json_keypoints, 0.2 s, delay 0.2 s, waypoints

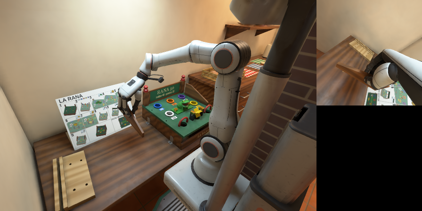R 496 168 215, 1 3 -100, 5 100 3, 7, tips 21 54 176, 33 82 178, 9 82 177, -14 60 80, -31 60 72. Base. Camera -142 527 705, 64 -56 -52, -63 -77 5
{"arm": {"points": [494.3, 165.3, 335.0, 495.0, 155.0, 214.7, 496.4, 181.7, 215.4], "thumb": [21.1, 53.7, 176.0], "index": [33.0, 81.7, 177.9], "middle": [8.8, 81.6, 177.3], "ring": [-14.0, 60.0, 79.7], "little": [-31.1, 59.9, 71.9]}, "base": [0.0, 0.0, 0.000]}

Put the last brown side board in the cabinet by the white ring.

{"arm": {"points": [505.6, 68.4, 355.0, 504.9, 59.9, 234.9, 506.2, 79.8, 235.1], "thumb": [22.4, 70.6, 170.0], "index": [31.5, 72.8, 174.9], "middle": [8.5, 73.0, 173.5], "ring": [-14.2, 60.3, 79.5], "little": [-30.6, 59.9, 71.7]}, "base": [0.4, 0.2, 0.001]}
